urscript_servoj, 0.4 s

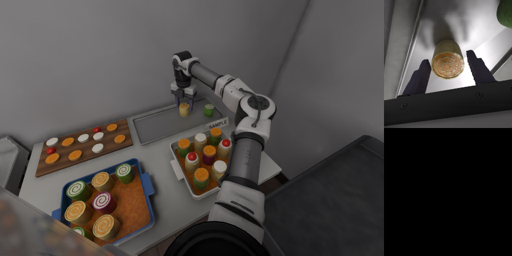R joints 7 98 -89 68 -82 94 -116, 797 293 50, -1 0 -100, -4 -100 0, 60. Torso joints 596. Base. Head 22 45. Camera 245 30 510, 66 26 -71, 37 -93 0
servoj([0.1162, 1.7105, -1.5598, 1.1907, -1.4392, 1.6385, -2.0238])
rq_move(115)
set_torso([0.596])
set_base([0.000, 0.000, 0.0000])
set_head([0.3840, 0.7860])

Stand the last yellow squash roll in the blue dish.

servoj([0.1162, 1.7015, -1.5659, 1.1944, -1.4452, 1.6284, -2.0215])
rq_move(125)
